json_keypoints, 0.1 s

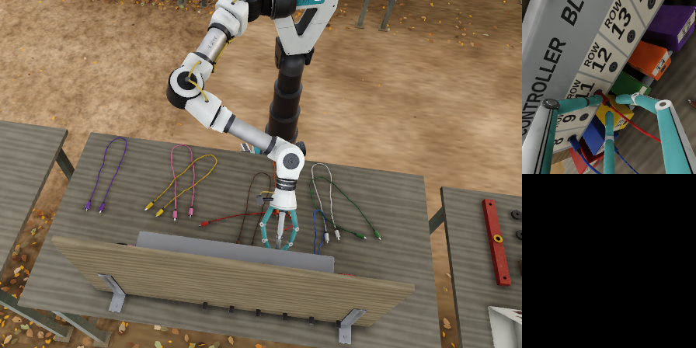R 761 -261 237, 66 -24 -71, -67 24 -70, 25, tips 0 -19 200, 16 10 200, -16 10 199. Base. Camera 1186 -473 1426, -50 16 -85, 23 97 5
{"arm": {"points": [682.0, -231.8, 322.5, 776.3, -266.2, 253.0, 745.9, -255.3, 221.2], "thumb": [0.0, -18.9, 199.5], "index": [16.2, 10.4, 199.8], "middle": [-16.0, 10.2, 199.4]}, "base": [0.0, 0.0, 0.000]}

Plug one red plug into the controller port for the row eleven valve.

{"arm": {"points": [680.0, -230.9, 322.8, 775.3, -265.5, 254.2, 743.0, -254.0, 220.4], "thumb": [0.0, -18.1, 199.3], "index": [17.7, 10.6, 200.1], "middle": [-17.5, 10.4, 199.8]}, "base": [-0.1, -0.2, 0.000]}
